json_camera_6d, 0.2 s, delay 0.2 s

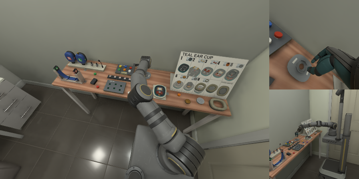R 96 -163 883, 0 56 83, 35 -78 52, 8, tips 12 25 104, 13 53 105, 6 36 62. Base. Camera 1476, 0 -55 -83
{"arm": {"position": [0.096, -0.163, 0.883], "rotation": [-0.936, -0.290, 0.200, 0.352, -0.778, 0.520], "gripper": 0.008, "thumb": [0.012, 0.025, 0.104], "index": [0.013, 0.053, 0.105], "middle": [0.006, 0.036, 0.062]}, "base": [0.000, 0.000, 0.000]}

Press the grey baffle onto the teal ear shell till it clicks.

{"arm": {"position": [0.092, -0.167, 0.890], "rotation": [-0.951, -0.258, 0.172, 0.310, -0.788, 0.532], "gripper": 0.007, "thumb": [0.012, 0.025, 0.104], "index": [0.012, 0.054, 0.105], "middle": [0.006, 0.036, 0.063]}, "base": [0.000, 0.000, 0.000]}
